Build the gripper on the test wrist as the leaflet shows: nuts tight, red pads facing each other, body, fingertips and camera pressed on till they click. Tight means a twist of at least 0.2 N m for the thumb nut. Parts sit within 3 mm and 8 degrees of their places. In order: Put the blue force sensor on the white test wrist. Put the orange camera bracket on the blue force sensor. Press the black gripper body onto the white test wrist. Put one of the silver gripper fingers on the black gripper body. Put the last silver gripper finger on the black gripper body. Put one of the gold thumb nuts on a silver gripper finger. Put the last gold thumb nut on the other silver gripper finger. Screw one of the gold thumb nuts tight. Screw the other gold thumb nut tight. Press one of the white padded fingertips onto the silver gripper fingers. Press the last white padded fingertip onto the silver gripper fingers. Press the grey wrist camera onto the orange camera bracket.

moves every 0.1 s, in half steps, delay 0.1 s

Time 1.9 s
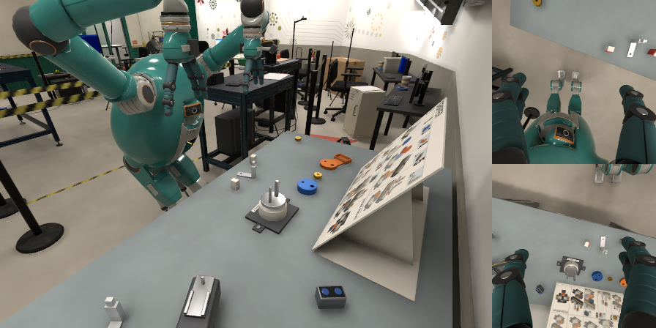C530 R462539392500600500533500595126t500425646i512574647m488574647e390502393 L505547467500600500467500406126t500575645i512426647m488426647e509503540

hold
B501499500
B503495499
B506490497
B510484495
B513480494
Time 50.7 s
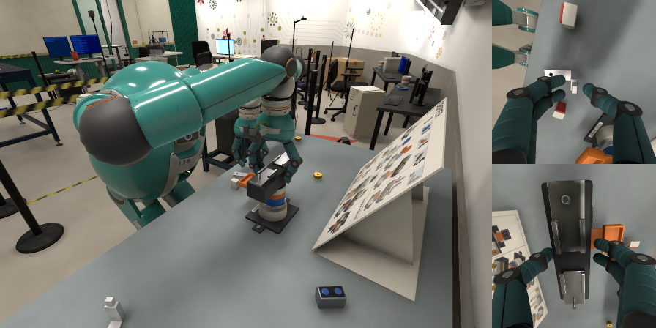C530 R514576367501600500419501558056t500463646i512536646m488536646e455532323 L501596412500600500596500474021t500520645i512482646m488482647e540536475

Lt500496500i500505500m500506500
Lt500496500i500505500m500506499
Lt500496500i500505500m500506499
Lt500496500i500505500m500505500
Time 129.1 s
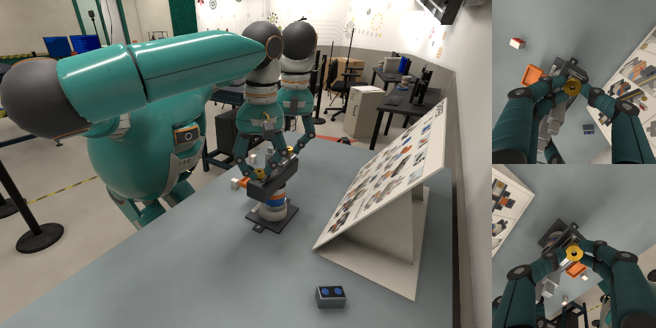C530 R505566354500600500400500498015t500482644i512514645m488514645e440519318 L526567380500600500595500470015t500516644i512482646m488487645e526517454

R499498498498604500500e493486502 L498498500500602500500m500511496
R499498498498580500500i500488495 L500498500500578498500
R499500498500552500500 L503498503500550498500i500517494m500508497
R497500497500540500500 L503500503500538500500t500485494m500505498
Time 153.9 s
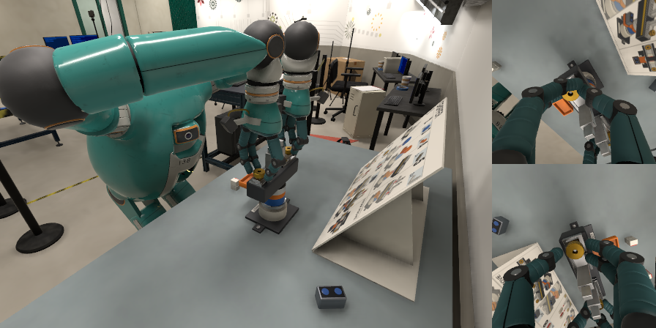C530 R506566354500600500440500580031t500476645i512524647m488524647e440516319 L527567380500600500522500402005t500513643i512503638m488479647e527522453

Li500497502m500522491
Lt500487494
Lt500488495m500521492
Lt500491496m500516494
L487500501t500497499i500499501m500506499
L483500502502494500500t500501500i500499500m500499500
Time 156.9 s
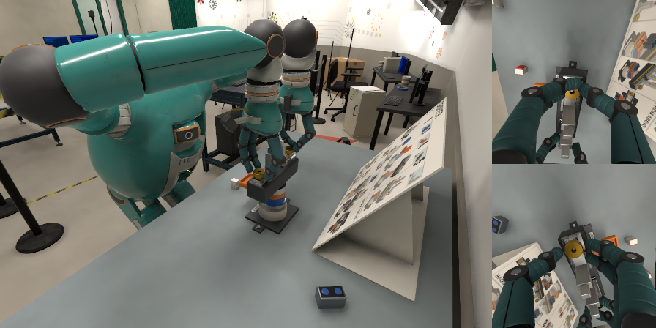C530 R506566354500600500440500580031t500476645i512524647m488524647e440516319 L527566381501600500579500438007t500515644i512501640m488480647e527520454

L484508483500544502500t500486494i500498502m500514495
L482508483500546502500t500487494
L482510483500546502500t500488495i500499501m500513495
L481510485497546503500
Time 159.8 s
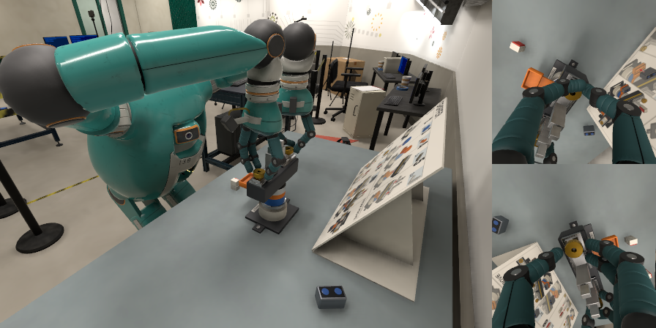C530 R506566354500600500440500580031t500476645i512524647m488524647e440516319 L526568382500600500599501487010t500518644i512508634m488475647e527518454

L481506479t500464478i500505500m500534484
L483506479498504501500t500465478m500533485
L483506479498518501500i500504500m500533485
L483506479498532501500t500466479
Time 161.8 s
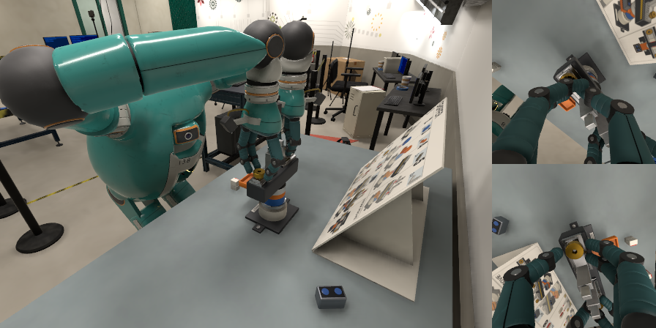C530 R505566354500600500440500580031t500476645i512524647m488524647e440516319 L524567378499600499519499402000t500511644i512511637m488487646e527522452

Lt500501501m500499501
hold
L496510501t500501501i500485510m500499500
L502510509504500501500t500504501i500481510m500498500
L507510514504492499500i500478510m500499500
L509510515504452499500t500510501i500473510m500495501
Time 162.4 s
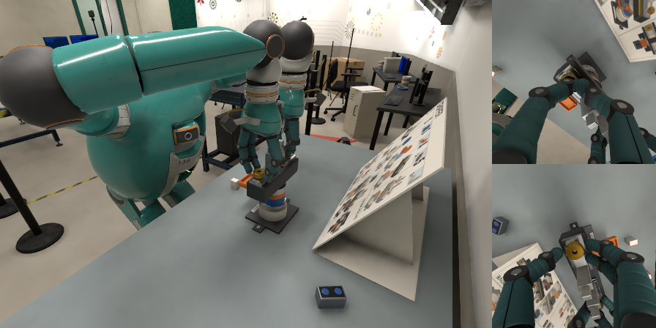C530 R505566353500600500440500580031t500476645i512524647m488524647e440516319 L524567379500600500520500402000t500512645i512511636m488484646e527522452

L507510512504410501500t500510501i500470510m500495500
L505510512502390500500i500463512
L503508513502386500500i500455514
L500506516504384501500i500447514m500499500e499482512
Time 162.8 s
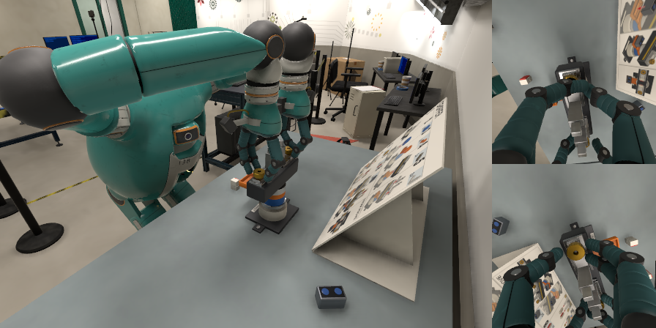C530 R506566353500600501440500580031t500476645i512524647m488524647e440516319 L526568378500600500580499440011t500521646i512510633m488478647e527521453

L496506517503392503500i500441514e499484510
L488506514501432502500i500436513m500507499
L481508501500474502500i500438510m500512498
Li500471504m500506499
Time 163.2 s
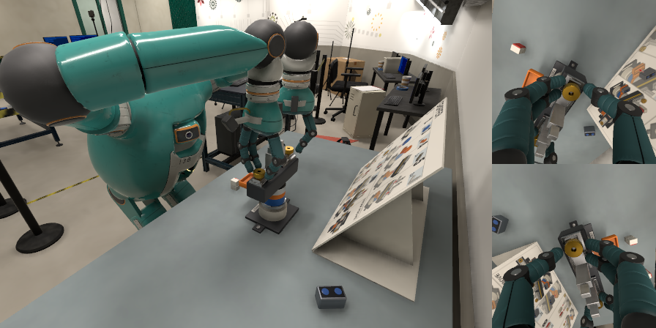C530 R505566354500600500440500580031t500476645i512524647m488524647e440516320 L525568381499600501599501487041t500523646i512450647m488480646e527518455

Li500516500
Li500529499
Li500525498
Li500506498m500501500
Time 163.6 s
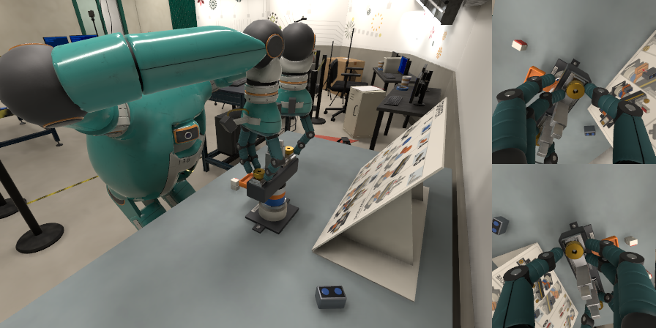C530 R505566354500600500440500580031t500476645i512524647m488524647e440516319 L525568381499600501599501487029t500523646i512475647m488480646e527518454

L503504497500498498500i500504500m500504501
L508500494i500510500
L508500494i500511500
Lt500492498i500503499m500506498
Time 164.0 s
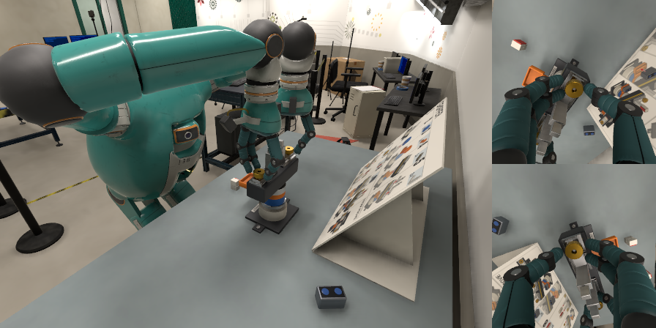C530 R505566354500600500440500580031t500476645i512524647m488524647e440516319 L526567381499600501599501487025t500523646i512482647m488479648e526518454

L503504495498510500500t500479492i500508495m500517493
L503504495498526500500t500468483i500518490m500528487
L503502497500528498500t500465477i500523488m500534483
L501502496500520498500t500467479
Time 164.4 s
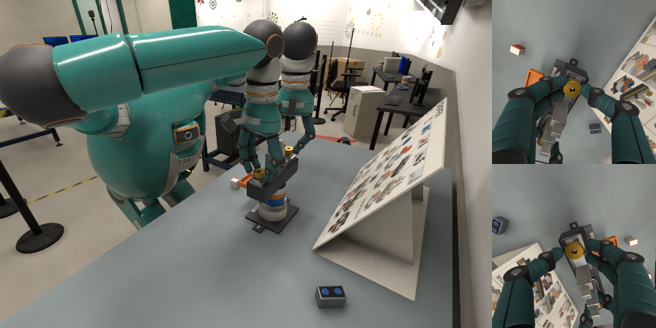C530 R505566354500600500440500580031t500476645i512524647m488524647e440516319 L526568380499600501596501472016t500515643i512484644m488480647e526519453

L499502496498514500500t500466479i500525488m500535483
L499502496498512500500
L499500496500512498500
L499500496500514498500
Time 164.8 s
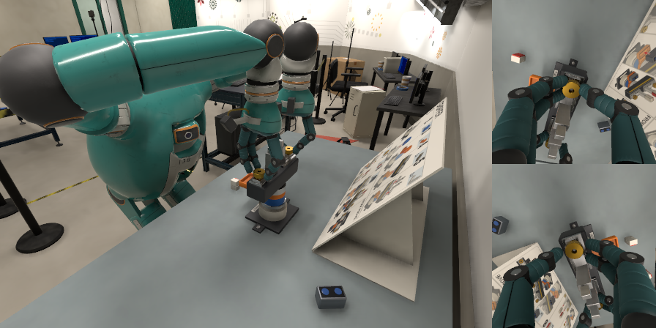C530 R505566354500600500440500580031t500476645i512524647m488524647e440516319 L526568380499600501592501461015t500514643i512484644m488482646e527519453

L497500495499522498500
L497500495499532498500
L498500493499538498500
L497500495500542500500
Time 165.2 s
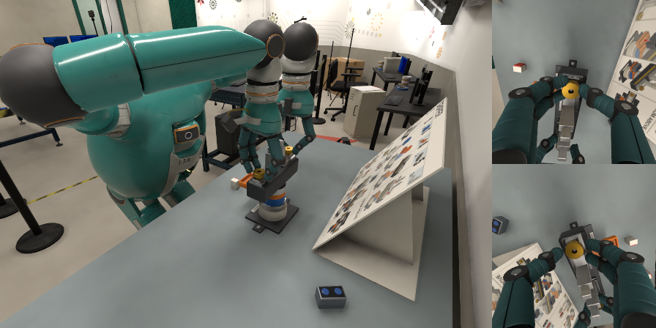C530 R505566354500600500440500580031t500476645i512524647m488524647e440516319 L527568380500600501582501443013t500514643i512484644m488483646e527520453

L497500495500544500500t500468480m500531484
L497500495500544498500
L500500498499542498500t500471483i500526488m500525488
L502500500498542500500t500476487i500524490m500520491
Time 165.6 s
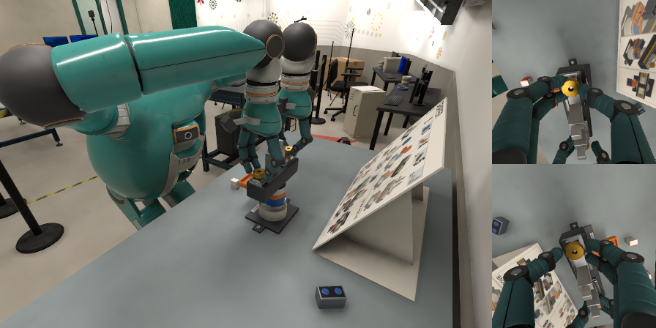C530 R505566354500600500440500580031t500476645i512524647m488524647e440516319 L526568379500600500558500418013t500514643i512481645m488487645e527521452

L504500501500542500500t500473485i500527489m500521490
L504500501500542500500t500470482i500530486m500523489
L508500502500542500500i500531485m500519491
L510502502500542500500i500533484m500514493
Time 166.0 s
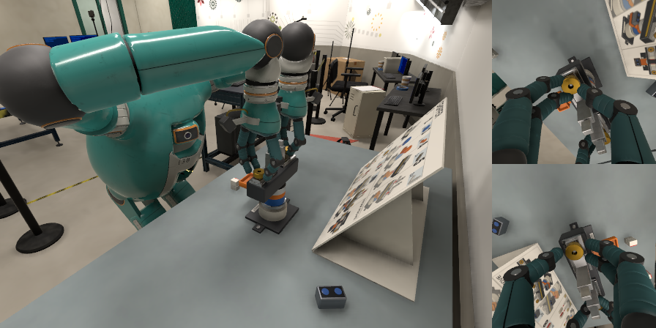C530 R505566354500600500440500580031t500476645i512524647m488524647e440516319 L525568379499600501533501405009t500512643i512479646m488494643e527522452

L512502503500528498500t500473484m500509495
L512502503499512498500t500474485m500506497
Lt500475486i500533485m500503499
Lt500476487
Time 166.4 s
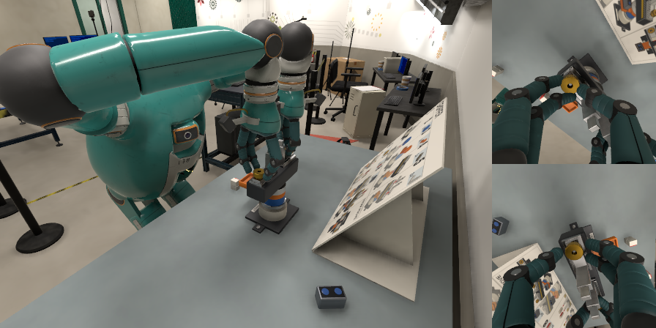C530 R505566354500600500440500580031t500476645i512524647m488524647e440516319 L524568379500600500519500402008t500512643i512478646m488496642e527522452

L502502500500500500500t500477487i500532485m500502499
Lm500502499
Li500533485
Lm500500501
hold
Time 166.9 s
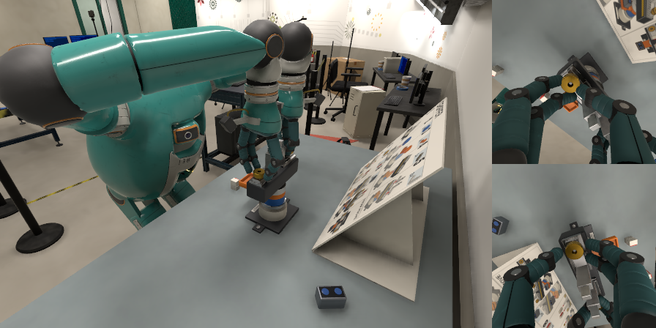C530 R505566354500600500440500580031t500476645i512524647m488524647e440516319 L524568379500600501519501402007t500511643i512478646m488497643e526522452

L502500500500500500500
hold
Lt500480489i500530486m500510493
hold
L500500500500500500500
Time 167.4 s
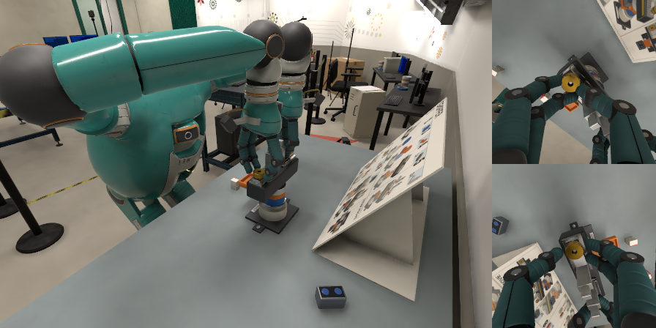C530 R505566354500600500440500580031t500476645i512524647m488524647e440516319 L524567379500600501518501402004t500511643i512478646m488503639e526522451

Lt500479489i500531486m500504498
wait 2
L504500501t500485493i500523491m500503499
L512502501498498500500t500495498i500507498m500501499
L518502503498496500500t500501500i500499500m500499500
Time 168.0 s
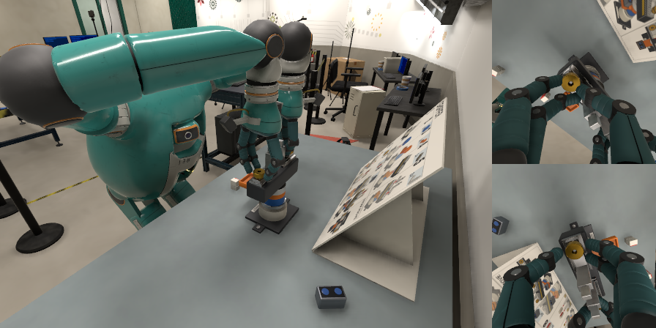C530 R505566354500600500440500580031t500476645i512524647m488524647e440516319 L524567379500600501519501402004t500512643i512477646m488503639e526522452

L518502503t500502500i500499500m500497500
Lt500503500i500498500m500496501
Lt500504500i500497500m500492503
Lt500508501i500495500m500477507
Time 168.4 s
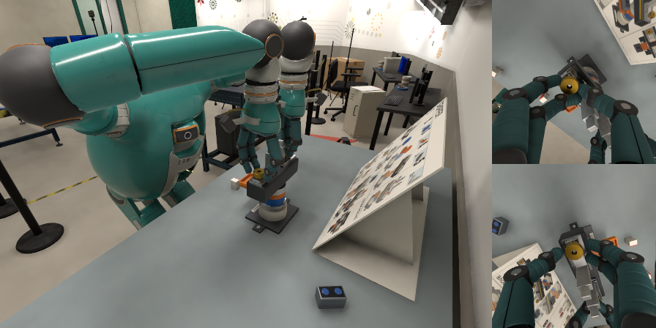C530 R505566354500600500440500580031t500476645i512524647m488524647e440516319 L525567379500600500520500402010t500515643i512474646m488503637e527522452

Lt500508501i500496500m500469509
Lt500506501i500500501m500463510
Lt500503501i500503500m500459510
Lt500502501m500456510
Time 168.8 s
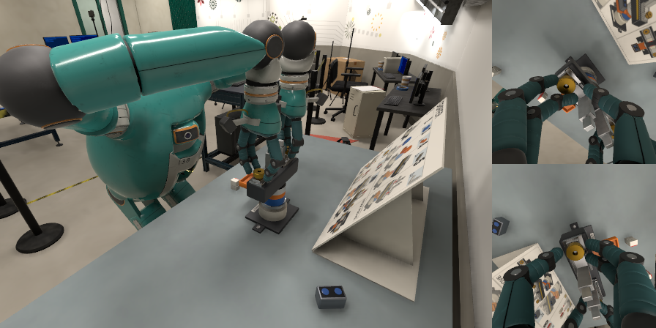C530 R505566353500600500440500580031t500476645i512524647m488524647e440516319 L525567377500600499520499402023t500523644i512470647m488497638e526522451

Li500506499m500453509
Lm500450509
Li500508499m500446508
Lm500449505
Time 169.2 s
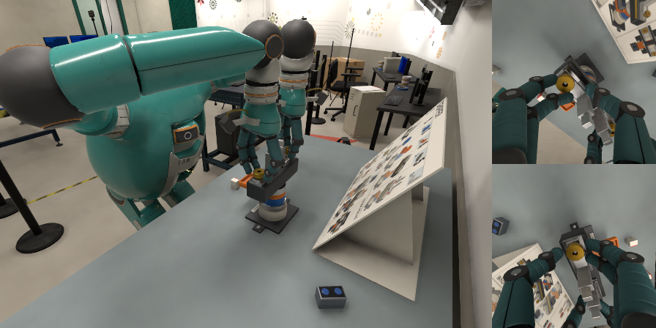C530 R505566353500600500440500580031t500476645i512524647m488524647e440516319 L525567378500600500520500402036t500524645i512472647m488470647e527522452

Li500503500m500506500
Lm500528499
Lm500530499
Lm500518498
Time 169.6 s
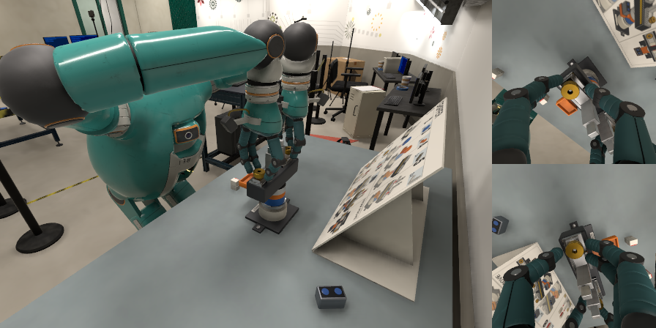C530 R505566354500600500440500580031t500476645i512524647m488524647e440516319 L526568379500600500520500402035t500524645i512477647m488468648e527522452

L500500502500496500500
L495498503500486500500
L495498505498468500500
L497498503498436500500t500495499i500504499m500504499
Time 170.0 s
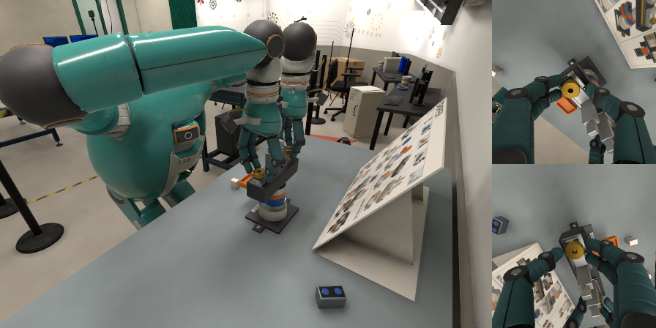C530 R505566354500600500440500580031t500476645i512524647m488524647e440516319 L525567380500600500528500404031t500524645i512477647m488476647e527522453

L501500502500410502500t500499500i500501500m500502500
L501500502500398502500t500493498i500506498m500506498
L501500502500410500500t500501500i500499500m500500501
L500500502500448500500t500502501m500499501
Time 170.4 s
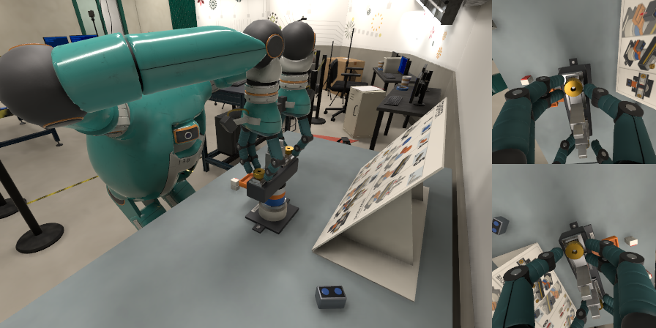C530 R505566354500600500440500580031t500476645i512524647m488524647e440516319 L526567380500600500584500446023t500520644i512481645m488480646e527520454

Lm500498501
hold
hold
L502500499t500495500i500504501m500506500
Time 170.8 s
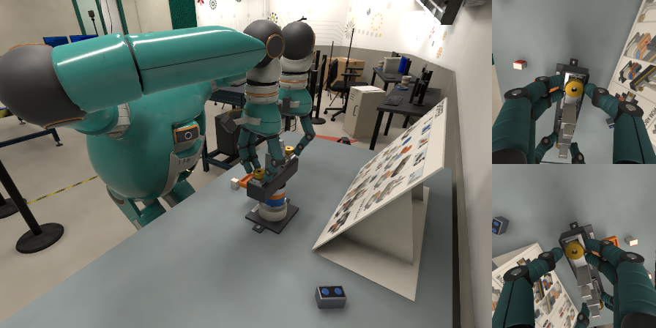C530 R505566354500600500440500580031t500476645i512524647m488524647e440516319 L525567380500600500588500453028t500523646i512478646m488478647e527520454

L502500499502502500500
L502500499t500495500i500505500
L500500498500502500500i500503500m500501500
L500500500500510500500t500488495i500509496m500509496
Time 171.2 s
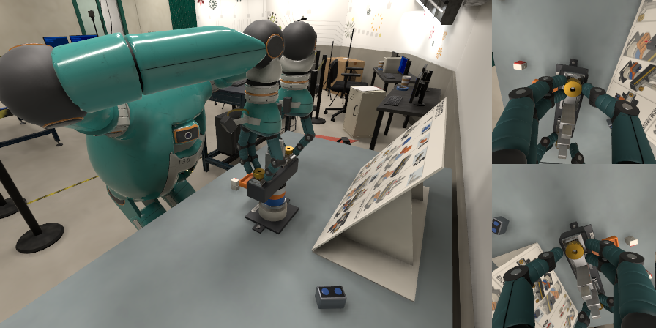C530 R505566354500600500440500580031t500476645i512524647m488524647e440516319 L526567380500600500587500451019t500518646i512482647m488483647e527520453

L500500500500520500500t500477489i500518493m500519492
L500500500500526500500t500473485i500522490m500522490
L500500500500528500500t500475486i500520491m500520491
L500498500500528500500t500474486i500521491m500520491
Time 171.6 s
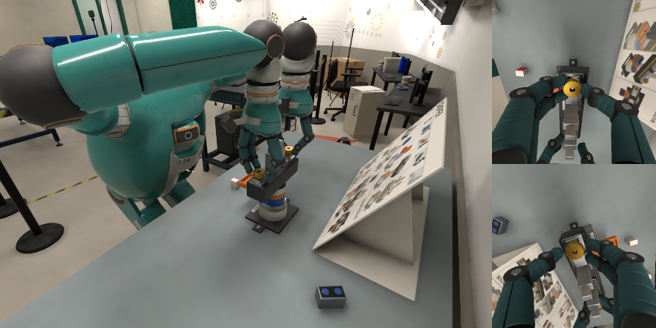C530 R505566354500600500440500580031t500476645i512524647m488524647e440516319 L526568380500600500578500437015t500516644i512483646m488486646e527520453

L500498500500528500500
L502498500500528500500t500474486i500523490m500520491
L502498500500528500500
L502498500500528498500
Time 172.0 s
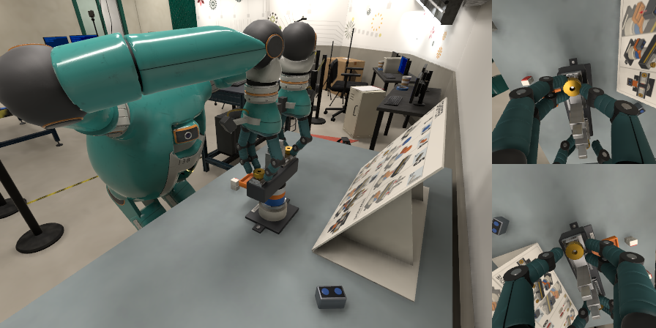C530 R505566354500600500440500580031t500476645i512524647m488524647e440516319 L525568380499600501563501422013t500516644i512483646m488488645e527521453

L504498501500526498500t500475487m500517492
L503498503498520500500
L505498503498514500500t500476488m500515494
L505500503500510500500
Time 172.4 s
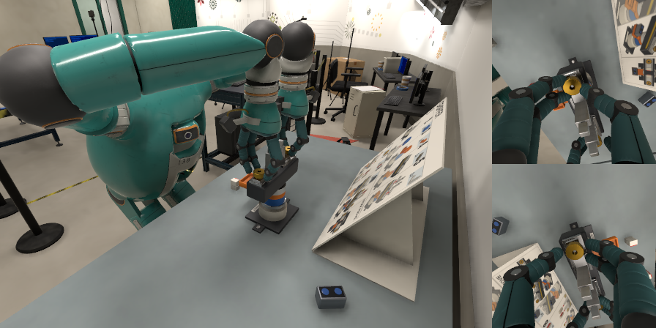C530 R505566353500600500440500580031t500476645i512524647m488524647e440516319 L525567379500600500550500413013t500515644i512482646m488490645e527521453

L508500502500510500500i500524490m500511495
L508500502500510500500t500478489i500523490m500510495
L508500502500510498500t500479490m500509496
L507500504500516498500t500480490i500523490m500508496
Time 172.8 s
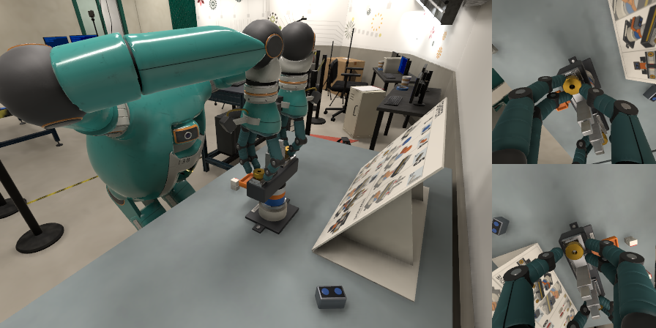C530 R505566354500600500440500580031t500476645i512524647m488524647e440516319 L525567379500600500543501410012t500515644i512481647m488491645e527522452

L507500504500522498500t500481491
L510500502500526500500m500507497
L510500502500526500500m500506497
L510500502500516500500
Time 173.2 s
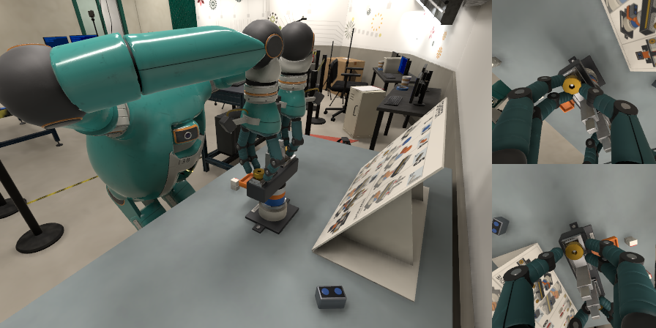C530 R505566354500600500440500580031t500476645i512524647m488524647e440516319 L524567379499600501526501404012t500515644i512480647m488492644e527522452

hold
Lm500504498
L510500502499500498500
hold
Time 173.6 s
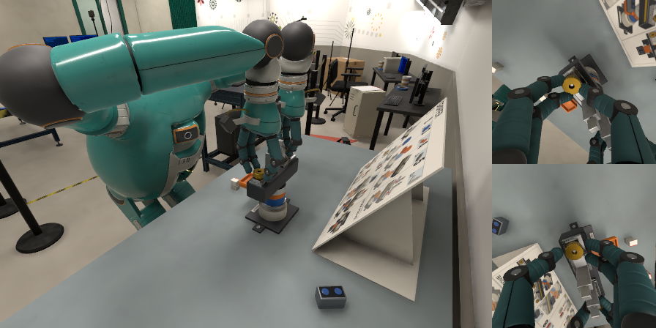C530 R505566354500600500440500580031t500476645i512524647m488524647e440516319 L524567379499600501524501403012t500515644i512480647m488492644e527522452

hold
L502500500500500500500
hold
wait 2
L500500500500500500500
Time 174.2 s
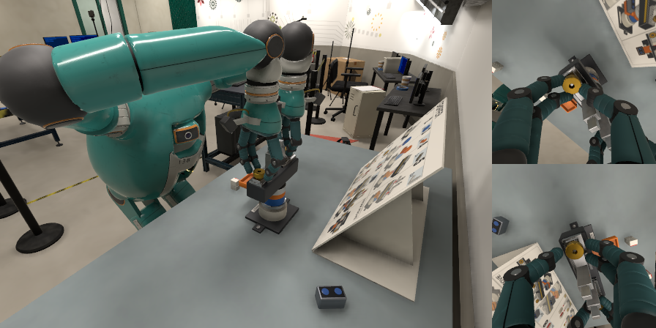C530 R505566354500600500440500580031t500476645i512524647m488524647e440516319 L524567379499600501525501403011t500514644i512480647m488492644e527522452

hold
Lt500482492i500525489m500503499
hold
Lt500483492m500502499
L504500501t500492497i500512496m500501500
L512500503498502500500t500501500i500500501m500500499
L514498503499500498500t500502500i500498500m500498500
L513498505499496498500t500503500i500498500m500497500
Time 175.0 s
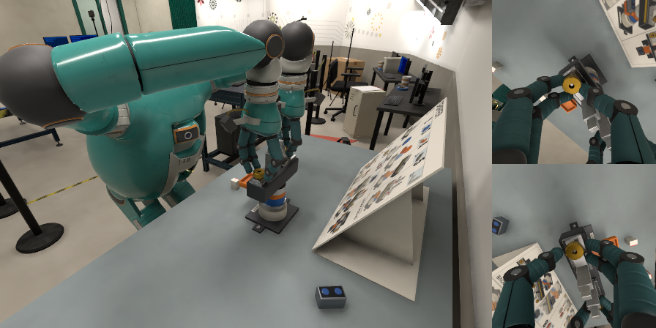C530 R505566354500600500440500580031t500476645i512524647m488524647e440516319 L524567379499600500524500403014t500516644i512478648m488491645e527522452

L515498506t500503500i500497499m500496500
L517498506500494500500t500506500i500495499m500488500
L519498507500492498500t500506500i500496499m500484501
Lt500505501i500500499m500486501
